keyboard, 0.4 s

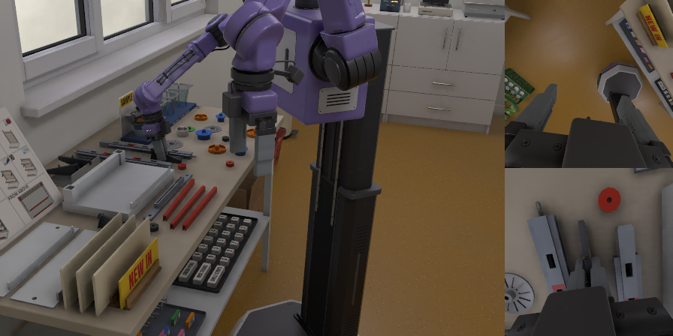R -276 743 1720, 20 98 -5, -27 1 -96, 11. L 7 376 880, 0 100 0, -41 0 91, 94. Base. Camera 1521, 1 41 91, 100 -3 0

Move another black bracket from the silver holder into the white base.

R> r2 z16
